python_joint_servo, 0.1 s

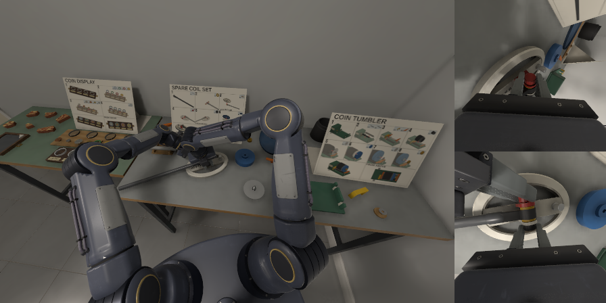R joints -13 50 26 91 -57 68 60, 490 -26 51, 15 -19 -97, 7 -98 21, 25. L joints 5 63 17 64 19 69 -6, 558 -13 50, -25 -77 -58, 4 -61 79, 24. Torso joints 490. Base. Camera 49 -17 651, 63 -15 -76, -23 -97 0
right.servo_j([-0.222, 0.878, 0.462, 1.583, -0.992, 1.193, 1.052])
right.gripper.move(0.025)
left.servo_j([0.085, 1.104, 0.304, 1.110, 0.330, 1.199, -0.104])
left.gripper.move(0.024)
torso.move(0.490)
base.move(0.000, 0.000, 0.000)

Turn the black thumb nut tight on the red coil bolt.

right.servo_j([-0.115, 0.834, 0.518, 1.631, -0.934, 1.070, 0.998])
right.gripper.move(0.000)
left.servo_j([0.084, 1.105, 0.305, 1.109, 0.332, 1.199, -0.102])
left.gripper.move(0.000)
